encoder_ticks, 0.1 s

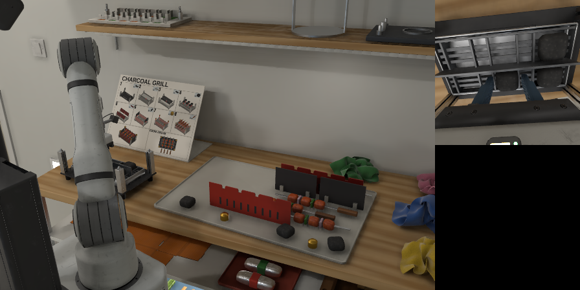R joints -53 30 103 -1 47 49, 380 424 933, 1 -1 -100, 9 -100 1, 52. Torso joints 480. Base. Camera -457 -775 1638, 71 57 -42, 61 -79 -3
1441,2385,3218,2035,2585,2602,52,480,0,0,2048

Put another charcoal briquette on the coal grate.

1459,2341,3229,2036,2617,2584,61,480,0,0,2048
